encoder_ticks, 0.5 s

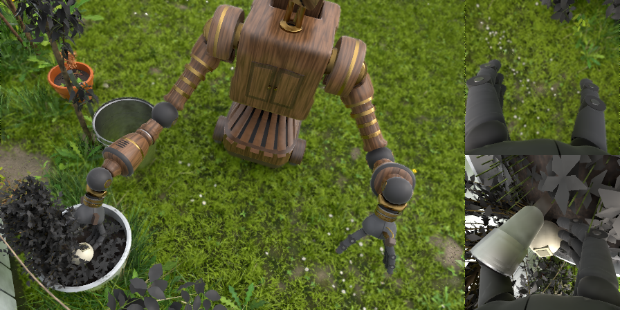R joints 40 20 52 21 -52 -153, 797 -461 231, 66 -7 -74, -54 64 -55, 54, tips 0 -37 144, 23 32 147, 0 34 146, -23 38 147. L joints 25 39 107 39 -96 100, 619 420 404, 52 0 -85, 0 -100 0, 126, tips 0 76 145, 23 -74 147, 0 -74 147, -23 -74 147. Torso joints 141. Camera 1094 22 1316, -61 -8 -79, -27 95 12
2500,2280,2637,2286,1461,309,54,0,-37,144,23,32,147,0,34,146,-23,38,147,2329,2495,3265,2494,952,3191,126,0,76,145,23,-74,147,0,-74,147,-23,-74,147,141

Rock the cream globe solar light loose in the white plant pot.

2514,2275,2613,2296,1461,295,65,0,-45,144,23,42,146,0,42,146,-23,46,147,2329,2495,3264,2494,951,3190,126,0,76,145,23,-74,147,0,-74,147,-23,-74,147,141
